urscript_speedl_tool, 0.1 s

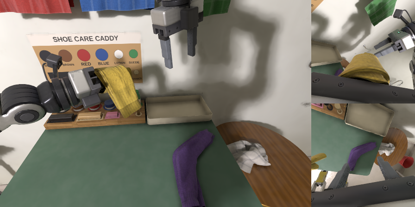R 65 133 390, 17 98 11, 79 -20 57, 70. L -82 171 353, 81 0 58, 44 -66 -61, 4. Base. Head -8 36. Camera 1265, 0 59 81, 100 0 0

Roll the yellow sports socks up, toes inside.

speedl(in_tool([0.000, 0.000, 0.000, 0.00, 0.00, 0.00]), a=5) # right
rq_move(93) # right
speedl(in_tool([-0.004, -0.002, 0.001, -0.02, 0.01, -1.22]), a=5) # left
rq_move(246) # left
set_base([0.000, 0.000, 0.00])
set_head([0.00, 0.00])
